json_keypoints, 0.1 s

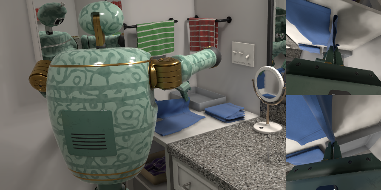R 630 -244 943, 41 -21 -89, 73 66 18, 5. L 479 -71 994, 48 -41 -78, 72 69 9, 4. Base. Camera -1190 -440 1508, 93 22 -28, 21 -98 -7
{"right": {"points": [580.9, -219.5, 1049.4, 620.9, -252.6, 940.5, 639.4, -235.8, 945.2]}, "left": {"points": [420.7, -21.9, 1087.3, 487.4, -62.3, 995.3, 470.2, -78.8, 993.2]}, "base": [0.0, 0.0, 0.000]}

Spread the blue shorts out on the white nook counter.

{"right": {"points": [569.5, -230.6, 1048.9, 612.5, -260.6, 940.2, 630.5, -244.9, 945.8]}, "left": {"points": [405.4, -34.4, 1090.0, 470.9, -76.5, 998.2, 455.2, -89.9, 995.4]}, "base": [0.1, -0.2, 0.000]}
